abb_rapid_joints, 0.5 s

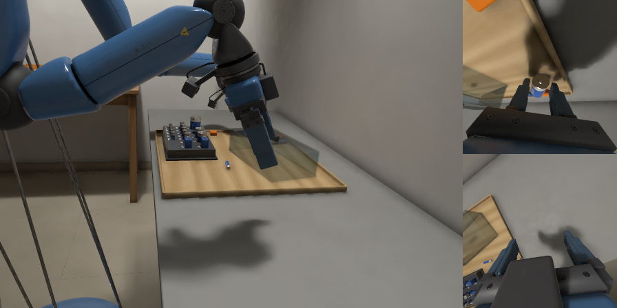R joints 1 -5 125 0 -96 18, 472 -221 938, 42 -1 -91, -29 -95 -12, 94. L joints 26 22 64 33 -72 -70, 622 350 819, 47 -36 -81, 61 80 0, 40. Torso joints 713. Base. Camera 272 -781 1121, 23 92 -32, 97 -22 7
T_ROB_R: MoveAbsJ [0.6,-4.8,125.2,-0.3,-95.9,17.5], vmax, fine, tool0;
T_ROB_R: g_MoveTo 94.0;
T_ROB_L: MoveAbsJ [26.0,22.3,64.2,33.5,-71.8,-69.7], vmax, fine, tool0;
T_ROB_L: g_MoveTo 40.3;
Set_torso [713.2];
Set_base [0.0,0.0,0.0];

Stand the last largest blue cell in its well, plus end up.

T_ROB_L: MoveAbsJ [26.0,22.7,62.1,33.8,-70.2,-70.8], vmax, fine, tool0;
Set_base [0.0,-0.2,0.0];
